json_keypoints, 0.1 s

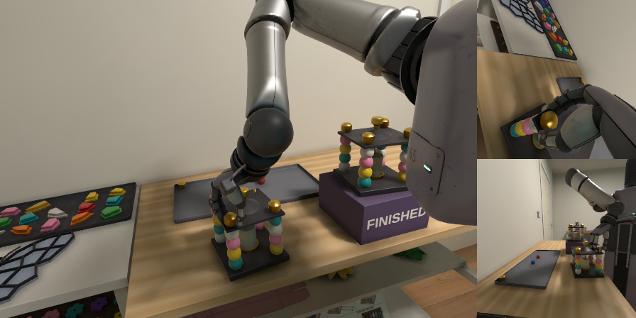R 384 -112 953, -1 0 -100, 81 -59 0, 35, tips 12 16 104, 20 63 105, 6 63 105, -8 33 55. Base. Camera 255 316 1239, 22 -91 -36, -98 -20 -9
{"arm": {"points": [385.0, -111.0, 1073.2, 362.1, -95.5, 953.2, 406.2, -127.6, 953.1], "thumb": [12.0, 15.9, 104.0], "index": [20.0, 62.9, 105.3], "middle": [5.5, 63.2, 104.9], "ring": [-8.1, 33.4, 55.4]}, "base": [0.0, 0.0, 0.000]}

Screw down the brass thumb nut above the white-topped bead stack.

{"arm": {"points": [385.2, -112.0, 1072.7, 365.5, -98.2, 952.8, 403.2, -126.2, 952.6], "thumb": [13.0, 22.4, 104.0], "index": [20.0, 55.4, 105.3], "middle": [5.5, 56.2, 104.9], "ring": [-8.1, 33.4, 55.5]}, "base": [0.0, 0.1, 0.000]}
